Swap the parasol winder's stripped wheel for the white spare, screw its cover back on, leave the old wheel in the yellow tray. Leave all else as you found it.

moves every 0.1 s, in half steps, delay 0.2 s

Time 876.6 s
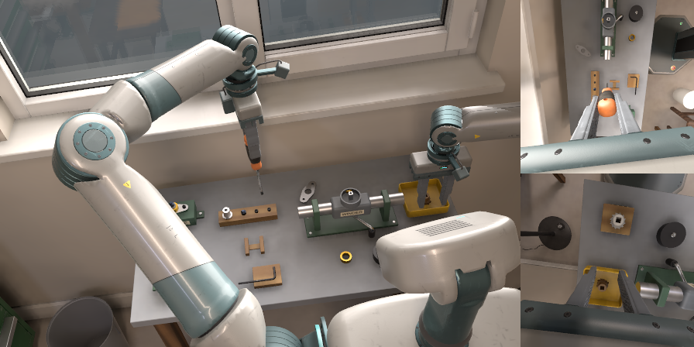C548 R577773449500600501400500493044e654684422 L471709449500600500525500403031e419635382

R501504384498504499500
R500502416
hold
hold
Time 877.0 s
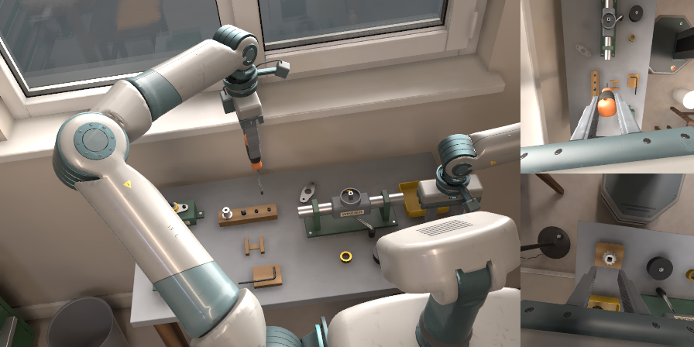C548 R577774427500600501400500495044e658683419 L471709449500600500525500403031e419635382

R499500494
hold
hold
hold
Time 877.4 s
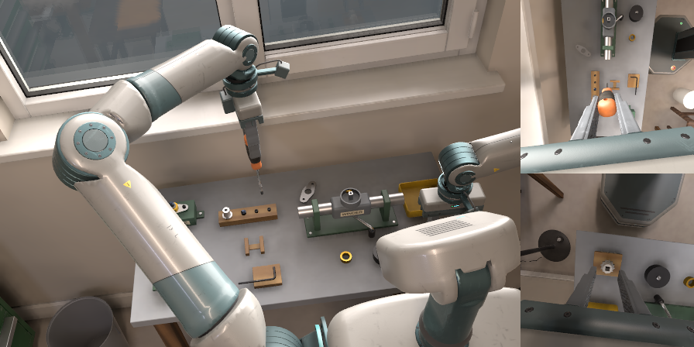C548 R577774425500600500400500495044e658683420 L471709450500600500525500403031e419635382

R500520497500502500500
R501540496500504500500
R501548496
R501538498
R501524498
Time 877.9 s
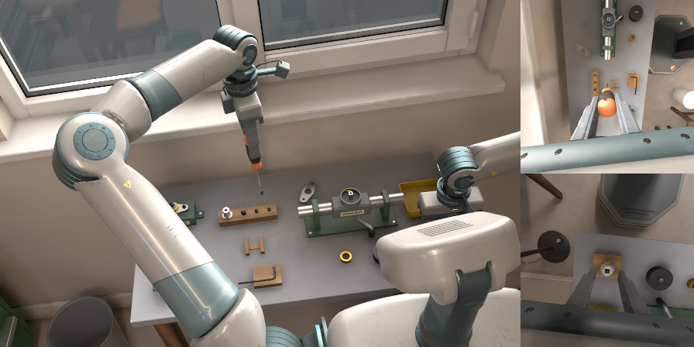C548 R577779425501600500400501496044e657687420 L471709450500600500525500403031e419635382

hold
hold
hold
hold
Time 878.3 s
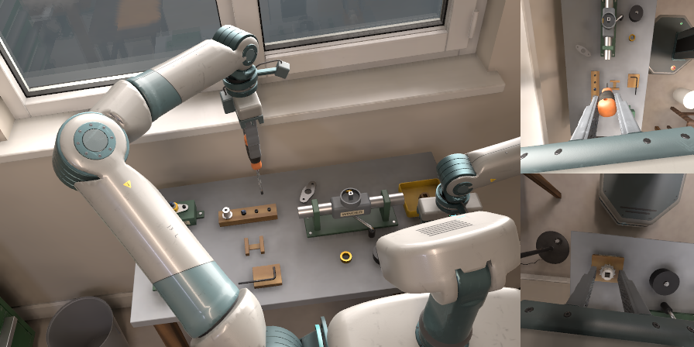C548 R577782425500600500400500497044e657689421 L471709450500600500525500403031e419635382

R500498497500500500460
R500498497500500500460
R500498497500500500470
hold
R500486500
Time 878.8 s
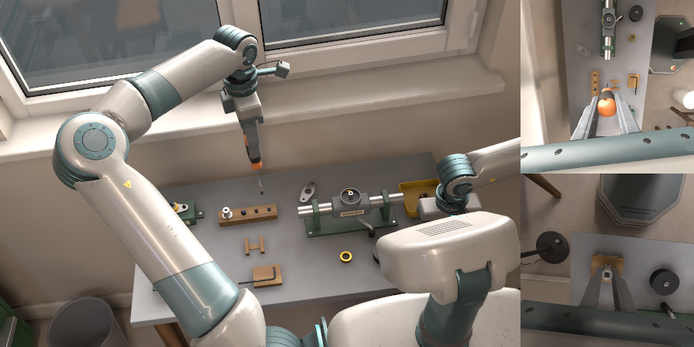C548 R577782425500600500400500497020e657689421 L471709450500600500525500403031e419635382

R498466499
R493438502
R484414508e492444497
R467402518e474438505
R446404530500498500500e454436515
